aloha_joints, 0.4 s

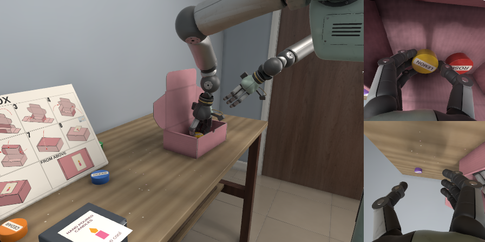R joints 56 67 -99 127 0 -56 -15, 520 -239 155, 74 6 -67, -25 95 -19, 73, tips 0 -46 145, 23 45 147, 0 44 147, -23 44 147. L joints 74 6 -111 75 -60 -22 71, 548 0 28, 22 1 -97, -5 100 -1, 50, tips 0 36 145, 23 -24 147, 0 -32 147, -23 -21 146. Torso joints 846. Base. Camera -56 865 423, 59 -75 -30, -78 -63 2
[1.300, 0.108, -1.931, 1.309, -1.045, -0.378, 1.246, 0.40, 0.000, 0.036, 0.145, 0.023, -0.024, 0.147, 0.000, -0.032, 0.147, -0.023, -0.021, 0.146, 0.976, 1.175, -1.728, 2.220, 0.008, -0.981, -0.260, 0.58, 0.000, -0.046, 0.145, 0.023, 0.045, 0.147, 0.000, 0.044, 0.147, -0.023, 0.044, 0.147, 0.846, 0.000, 0.000, 0.000]

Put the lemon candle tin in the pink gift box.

[1.300, 0.111, -1.931, 1.313, -1.044, -0.380, 1.247, 0.42, 0.000, 0.037, 0.145, 0.023, -0.026, 0.147, 0.000, -0.034, 0.147, -0.023, -0.023, 0.147, 0.976, 1.175, -1.728, 2.220, 0.008, -0.981, -0.260, 0.59, 0.000, -0.047, 0.145, 0.023, 0.045, 0.147, 0.000, 0.045, 0.147, -0.023, 0.044, 0.147, 0.846, 0.000, 0.000, 0.000]
